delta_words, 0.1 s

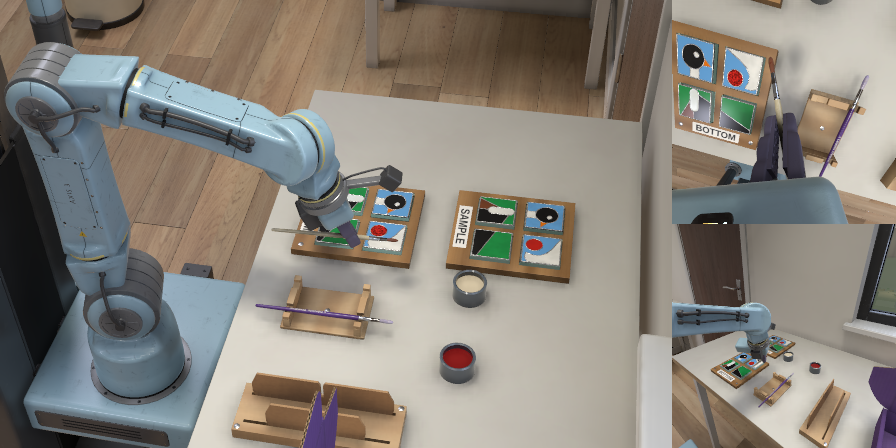R -14 1102 1112, 35 93 9, 26 0 -97, 6. Camera 1193, -2 70 72, 100 3 0

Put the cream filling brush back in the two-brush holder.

R left 5 down 10 near 18 tipaway 1 cw 11 tipright 9 close 6
